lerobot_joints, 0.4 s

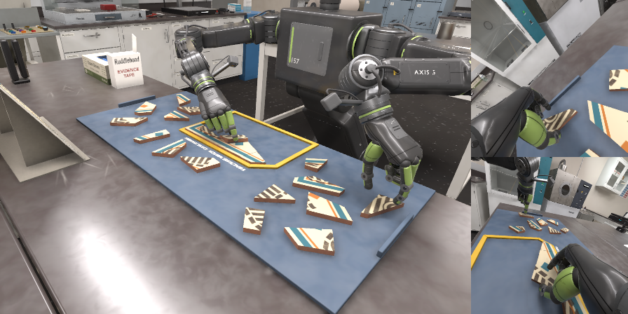R joints 82 27 -89 92 106 -38 -3, 463 74 32, -23 35 -91, 47 86 21, 19, tips 15 23 124, 14 69 126, 6 45 63, -10 43 56, -22 42 51. L joints 95 74 -94 112 57 -110 117, 414 467 52, 0 3 -100, -8 -100 -3, 28, tips 15 -17 124, 15 -77 125, 6 -44 74, -10 -40 66, -22 -40 59. Torso joints 403. Base. Camera 951 663 399, -56 -66 -49, -77 63 2
{"right_j1.pos": 81.9, "right_j2.pos": 27.4, "right_j3.pos": -89.4, "right_j4.pos": 92.4, "right_j5.pos": 106.2, "right_j6.pos": -37.6, "right_j7.pos": -2.8, "right_grip.pos": 20, "right_thumb_x.pos": 15.3, "right_thumb_y.pos": 22.6, "right_thumb_z.pos": 124.4, "right_index_x.pos": 14.4, "right_index_y.pos": 69.1, "right_index_z.pos": 125.6, "right_middle_x.pos": 6.3, "right_middle_y.pos": 44.7, "right_middle_z.pos": 63.2, "right_ring_x.pos": -9.8, "right_ring_y.pos": 43.0, "right_ring_z.pos": 55.9, "right_little_x.pos": -21.9, "right_little_y.pos": 42.0, "right_little_z.pos": 51.1, "left_j1.pos": 94.5, "left_j2.pos": 74.4, "left_j3.pos": -94.4, "left_j4.pos": 112.3, "left_j5.pos": 57.1, "left_j6.pos": -109.9, "left_j7.pos": 117.4, "left_grip.pos": 29, "left_thumb_x.pos": 14.8, "left_thumb_y.pos": -16.7, "left_thumb_z.pos": 124.3, "left_index_x.pos": 14.6, "left_index_y.pos": -76.5, "left_index_z.pos": 125.4, "left_middle_x.pos": 6.2, "left_middle_y.pos": -43.5, "left_middle_z.pos": 74.1, "left_ring_x.pos": -9.8, "left_ring_y.pos": -40.1, "left_ring_z.pos": 66.2, "left_little_x.pos": -21.5, "left_little_y.pos": -39.5, "left_little_z.pos": 59.3, "t1.pos": 402.8, "forward.pos": 0.0, "left.pos": 0.0, "turn_left.pos": 0.0}

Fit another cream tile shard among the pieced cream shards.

{"right_j1.pos": 81.7, "right_j2.pos": 27.1, "right_j3.pos": -89.3, "right_j4.pos": 91.9, "right_j5.pos": 106.2, "right_j6.pos": -37.7, "right_j7.pos": -3.1, "right_grip.pos": 5, "right_thumb_x.pos": 15.3, "right_thumb_y.pos": 34.6, "right_thumb_z.pos": 122.4, "right_index_x.pos": 16.3, "right_index_y.pos": 56.2, "right_index_z.pos": 122.6, "right_middle_x.pos": 6.3, "right_middle_y.pos": 44.7, "right_middle_z.pos": 62.2, "right_ring_x.pos": -9.9, "right_ring_y.pos": 43.2, "right_ring_z.pos": 55.7, "right_little_x.pos": -21.6, "right_little_y.pos": 42.1, "right_little_z.pos": 51.2, "left_j1.pos": 94.5, "left_j2.pos": 74.4, "left_j3.pos": -94.4, "left_j4.pos": 112.3, "left_j5.pos": 57.1, "left_j6.pos": -109.9, "left_j7.pos": 117.3, "left_grip.pos": 30, "left_thumb_x.pos": 14.9, "left_thumb_y.pos": -16.5, "left_thumb_z.pos": 124.3, "left_index_x.pos": 14.6, "left_index_y.pos": -76.6, "left_index_z.pos": 125.4, "left_middle_x.pos": 6.2, "left_middle_y.pos": -43.4, "left_middle_z.pos": 74.3, "left_ring_x.pos": -9.8, "left_ring_y.pos": -40.0, "left_ring_z.pos": 66.2, "left_little_x.pos": -21.3, "left_little_y.pos": -39.5, "left_little_z.pos": 59.0, "t1.pos": 402.9, "forward.pos": 0.1, "left.pos": 0.0, "turn_left.pos": 0.0}
